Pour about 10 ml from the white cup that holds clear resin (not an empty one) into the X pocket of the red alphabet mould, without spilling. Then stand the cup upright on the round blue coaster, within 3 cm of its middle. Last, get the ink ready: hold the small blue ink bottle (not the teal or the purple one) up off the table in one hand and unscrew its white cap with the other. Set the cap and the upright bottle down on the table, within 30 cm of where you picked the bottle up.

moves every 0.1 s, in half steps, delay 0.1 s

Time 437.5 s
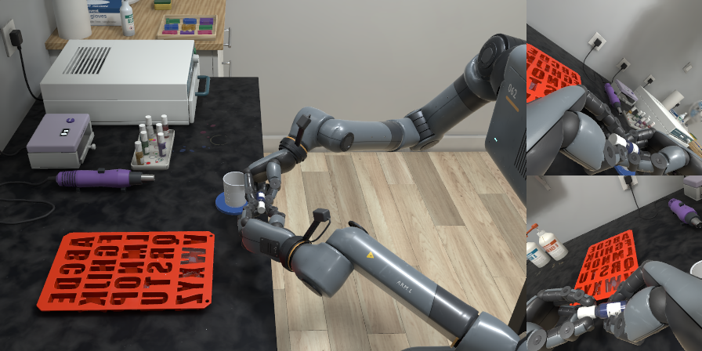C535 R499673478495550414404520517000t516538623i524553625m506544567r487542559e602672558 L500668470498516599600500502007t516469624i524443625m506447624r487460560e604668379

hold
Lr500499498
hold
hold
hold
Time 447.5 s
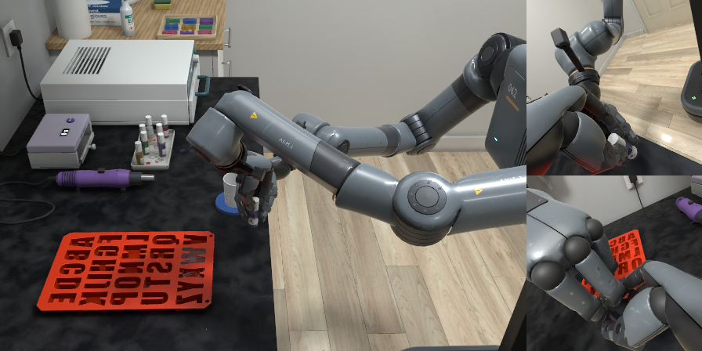C535 R496674472495550413403520517005t516531623i525561625m506544564r487541558e598673553 L498665471500600500445500416007t517469623i524444625m506446624r486457556e559623412

hold
hold
hold
hold
hold
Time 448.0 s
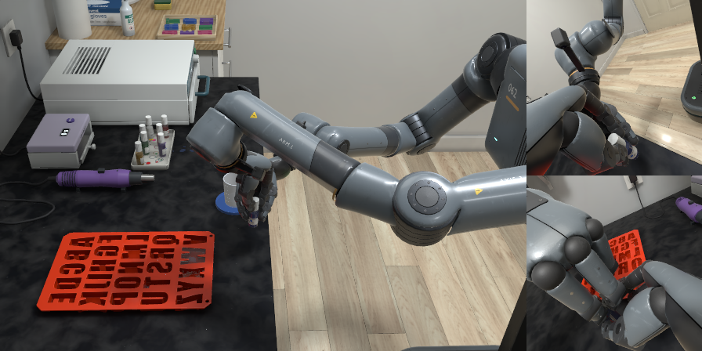C535 R496674472495550413403520517005t516531623i525561625m506545563r487542557e598673553 L498665471500600500445500416007t517469623i524444625m506446624r486457556e559623412

Rt503516495i499484493m500500501r500500501 Lt501485496i499510496m500504498r500501501
Rt504527489i498473487m500500502 Lt502477492i499514494m500508496
Rt505533486i498469483m500500501 Lt503476491i499515493m500509496
Rt505533485i497469483r500500499
Rm500500499 Li499516493m500510495r500499499
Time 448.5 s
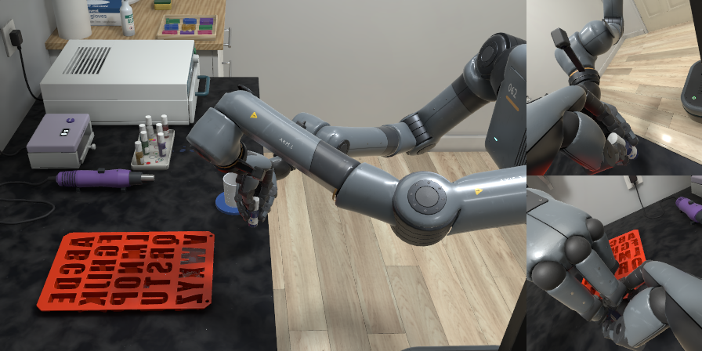C535 R496673472495550413403520517003t515533623i525560624m506545565r487542558e598673553 L498665471500600500445500416006t516467623i524444625m506446625r487458557e559623412

Lt504476490i499517492m500511494
Rt507531486i497468483m500500499r500501499 Lt504472488i498519491m500512493
Lt504469486i498521490m500514492
hold
hold
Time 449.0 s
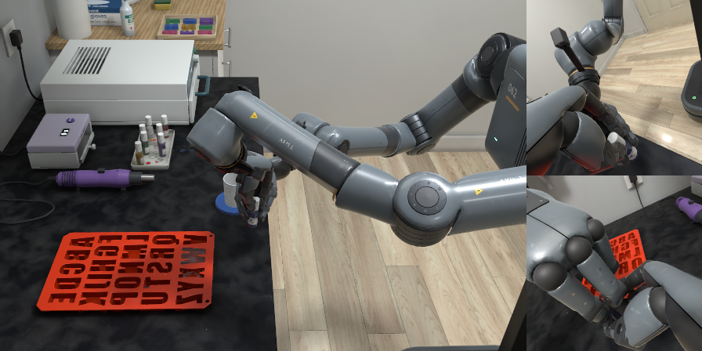C535 R496673472495550413403520517003t515533622i525560624m506545564r486543556e598673553 L498665471500600501445500416005t517466623i524444625m506446625r486457556e559623412

Lt505469486
hold
hold
L499498498498456499500e509518444
L499500498498414499500
